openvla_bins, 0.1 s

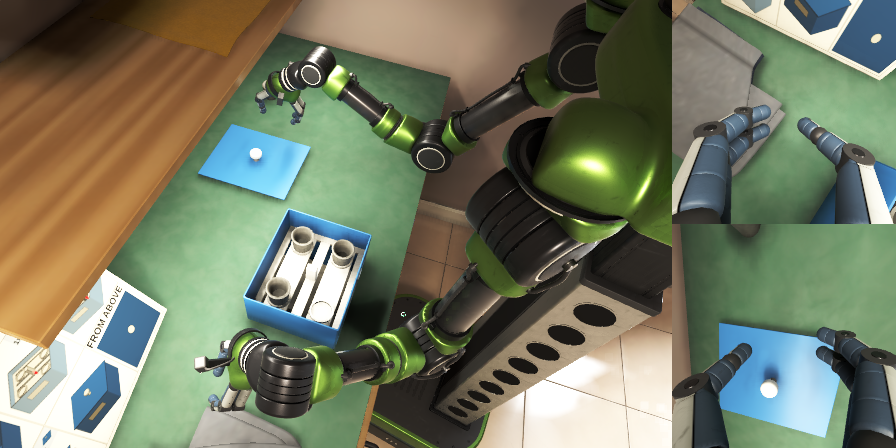R -160 -313 1219, -21 33 92, 97 22 14, 71, tips 0 -45 145, 12 44 147, -12 43 147. L -202 280 755, -54 57 62, -21 -80 56, 30, tips 0 24 145, 12 -23 147, -12 -23 146. Base. Camera 934, 9 -57 -81

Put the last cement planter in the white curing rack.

124 114 141 125 129 135 146 128 128 128 128 128 128 128 128 128 128 128 128 128 128 128 59 128 128 128 128 128 128 128 128 128 128 128 128
